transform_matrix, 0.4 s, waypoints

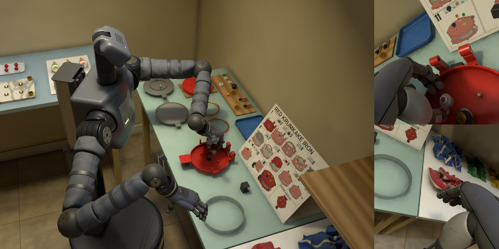R 451 -400 213, 0 0 -100, 99 17 0, 96, tips 15 -12 123, 21 106 124, 4 106 125, -13 107 122, -28 104 102. L 496 93 49, 0 0 -100, -70 -71 0, 29, tips 15 -25 124, 24 -69 125, 6 -69 125, -10 -41 64, -22 -40 57. Base. Camera 559 -1180 1295, -11 74 -66, 98 18 4
right matrix: -0.170 0.985 0.000 0.451 0.985 0.170 -0.001 -0.400 -0.001 0.000 -1.000 0.213; gripper: 0.096; thumb: 0.015 -0.012 0.123; index: 0.021 0.106 0.124; middle: 0.004 0.106 0.125; ring: -0.013 0.107 0.122; little: -0.028 0.104 0.102
left matrix: 0.714 -0.700 0.004 0.496 -0.700 -0.714 -0.001 0.093 0.003 -0.002 -1.000 0.049; gripper: 0.029; thumb: 0.015 -0.025 0.124; index: 0.024 -0.069 0.125; middle: 0.006 -0.069 0.125; ring: -0.010 -0.041 0.064; little: -0.022 -0.040 0.057
base: 0.000 0.000 0.000

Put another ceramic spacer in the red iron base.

right matrix: -0.170 0.986 0.001 0.450 0.986 0.170 -0.001 -0.400 -0.001 0.001 -1.000 0.213
left matrix: 0.715 -0.699 0.002 0.488 -0.699 -0.715 -0.001 0.237 0.002 -0.001 -1.000 0.074; gripper: 0.034; thumb: 0.015 -0.022 0.124; index: 0.024 -0.072 0.125; middle: 0.006 -0.072 0.125; ring: -0.010 -0.040 0.066; little: -0.021 -0.040 0.059
